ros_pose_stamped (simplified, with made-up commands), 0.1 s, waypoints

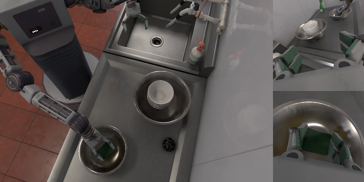R 885 11 46, 67 21 -71, 30 -96 -1, 71. L 376 481 240, 87 -27 -41, -30 -95 0, 112. Camera 1101 89 1226, -35 19 -92, 48 88 0
right_pose: {position: {x: 0.8846, y: 0.0112, z: 0.0460}, orientation: {x: -0.915, y: -0.137, z: -0.374, w: 0.060}}
right_gripper: {position: 0.0714}
left_pose: {position: {x: 0.3758, y: 0.4806, z: 0.2404}, orientation: {x: 0.831, y: -0.128, z: 0.536, w: 0.080}}
left_gripper: {position: 0.1120}

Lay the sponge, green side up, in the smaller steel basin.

right_pose: {position: {x: 0.8902, y: 0.0119, z: 0.0255}, orientation: {x: -0.914, y: -0.139, z: -0.376, w: 0.058}}
right_gripper: {position: 0.0704}
left_pose: {position: {x: 0.3753, y: 0.4806, z: 0.2406}, orientation: {x: 0.831, y: -0.128, z: 0.536, w: 0.080}}
